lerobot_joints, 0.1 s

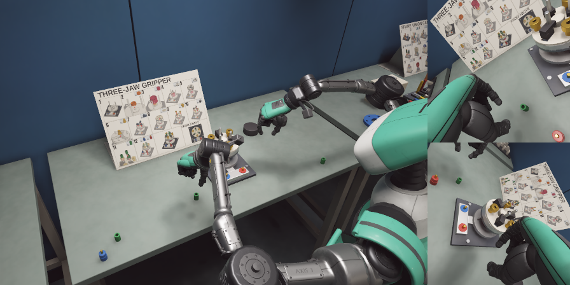R joints 123 52 -89 113 85 -69 25, 532 -101 170, 11 -10 -99, 79 62 3, 16, tips 15 25 124, 15 69 126, 6 44 74, -10 40 66, -21 40 59. L joints 124 58 -98 103 82 -66 36, 593 211 129, -1 0 -100, -98 21 1, 16, tips 15 -25 124, 15 -69 126, 6 -43 74, -10 -40 66, -22 -39 60. Torso joints 163. Base. Camera 107 734 840, 49 -61 -62, -77 -64 2
{"right_j1.pos": 123.4, "right_j2.pos": 51.7, "right_j3.pos": -88.5, "right_j4.pos": 113.0, "right_j5.pos": 85.1, "right_j6.pos": -68.7, "right_j7.pos": 24.7, "right_grip.pos": 17, "right_thumb_x.pos": 15.1, "right_thumb_y.pos": 25.2, "right_thumb_z.pos": 124.4, "right_index_x.pos": 14.7, "right_index_y.pos": 68.9, "right_index_z.pos": 125.9, "right_middle_x.pos": 6.5, "right_middle_y.pos": 43.5, "right_middle_z.pos": 73.6, "right_ring_x.pos": -9.7, "right_ring_y.pos": 40.3, "right_ring_z.pos": 65.6, "right_little_x.pos": -21.1, "right_little_y.pos": 39.6, "right_little_z.pos": 59.0, "left_j1.pos": 123.9, "left_j2.pos": 58.4, "left_j3.pos": -98.1, "left_j4.pos": 103.1, "left_j5.pos": 82.0, "left_j6.pos": -66.2, "left_j7.pos": 35.8, "left_grip.pos": 17, "left_thumb_x.pos": 15.1, "left_thumb_y.pos": -25.0, "left_thumb_z.pos": 124.3, "left_index_x.pos": 15.0, "left_index_y.pos": -68.7, "left_index_z.pos": 125.7, "left_middle_x.pos": 6.5, "left_middle_y.pos": -43.5, "left_middle_z.pos": 74.3, "left_ring_x.pos": -10.0, "left_ring_y.pos": -40.4, "left_ring_z.pos": 66.0, "left_little_x.pos": -21.6, "left_little_y.pos": -39.1, "left_little_z.pos": 59.7, "t1.pos": 163.0, "forward.pos": 0.0, "left.pos": 0.0, "turn_left.pos": 0.0}

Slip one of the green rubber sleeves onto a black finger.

{"right_j1.pos": 120.8, "right_j2.pos": 63.6, "right_j3.pos": -86.9, "right_j4.pos": 119.3, "right_j5.pos": 94.6, "right_j6.pos": -66.1, "right_j7.pos": 8.8, "right_grip.pos": 16, "right_thumb_x.pos": 15.5, "right_thumb_y.pos": 25.6, "right_thumb_z.pos": 124.4, "right_index_x.pos": 14.5, "right_index_y.pos": 68.7, "right_index_z.pos": 125.8, "right_middle_x.pos": 6.4, "right_middle_y.pos": 43.3, "right_middle_z.pos": 73.0, "right_ring_x.pos": -9.8, "right_ring_y.pos": 40.4, "right_ring_z.pos": 65.4, "right_little_x.pos": -21.0, "right_little_y.pos": 39.1, "right_little_z.pos": 59.5, "left_j1.pos": 117.7, "left_j2.pos": 56.8, "left_j3.pos": -99.1, "left_j4.pos": 100.6, "left_j5.pos": 81.2, "left_j6.pos": -57.8, "left_j7.pos": 29.4, "left_grip.pos": 17, "left_thumb_x.pos": 14.4, "left_thumb_y.pos": -25.0, "left_thumb_z.pos": 124.3, "left_index_x.pos": 14.8, "left_index_y.pos": -68.8, "left_index_z.pos": 125.7, "left_middle_x.pos": 6.3, "left_middle_y.pos": -43.6, "left_middle_z.pos": 73.6, "left_ring_x.pos": -10.0, "left_ring_y.pos": -40.4, "left_ring_z.pos": 66.0, "left_little_x.pos": -21.0, "left_little_y.pos": -39.1, "left_little_z.pos": 59.1, "t1.pos": 162.8, "forward.pos": 0.0, "left.pos": 0.0, "turn_left.pos": 0.0}
